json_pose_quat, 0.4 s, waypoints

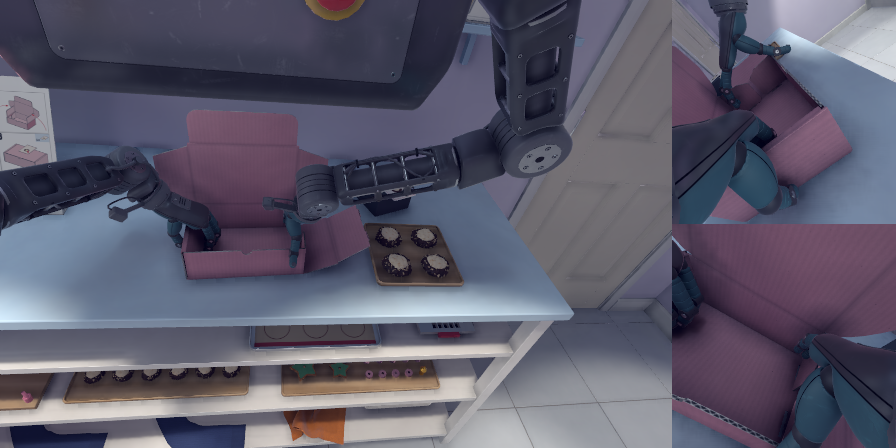R 223 -81 45, -14 10 -99, 99 -2 -14, 96, tips 15 -36 106, 21 130 107, 4 130 108, -13 131 104. L 250 125 19, 5 -2 -100, -2 100 -2, 27, tips 15 -29 123, 21 -70 125, 4 -71 125, -12 -70 121. Base. Camera -376 -10 624, 74 -21 -64, -16 -98 13
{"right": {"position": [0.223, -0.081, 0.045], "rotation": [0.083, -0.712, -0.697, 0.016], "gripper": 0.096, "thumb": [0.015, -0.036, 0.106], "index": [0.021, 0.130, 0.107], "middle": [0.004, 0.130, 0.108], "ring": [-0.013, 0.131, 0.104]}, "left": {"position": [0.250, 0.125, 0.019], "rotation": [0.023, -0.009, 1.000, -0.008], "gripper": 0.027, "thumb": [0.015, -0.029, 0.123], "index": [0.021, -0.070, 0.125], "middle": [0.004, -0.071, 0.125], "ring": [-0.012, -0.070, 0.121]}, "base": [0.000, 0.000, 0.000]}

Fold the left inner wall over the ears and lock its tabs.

{"right": {"position": [0.223, -0.081, 0.041], "rotation": [0.083, -0.713, -0.696, 0.014], "thumb": [0.015, -0.033, 0.109], "middle": [0.001, 0.129, 0.109], "ring": [-0.008, 0.130, 0.105]}, "left": {"position": [0.250, 0.131, 0.020], "rotation": [0.053, -0.009, 0.998, -0.028], "gripper": 0.009, "thumb": [0.016, -0.044, 0.119], "index": [0.020, -0.057, 0.122], "middle": [0.004, -0.063, 0.123], "ring": [-0.013, -0.067, 0.121]}}
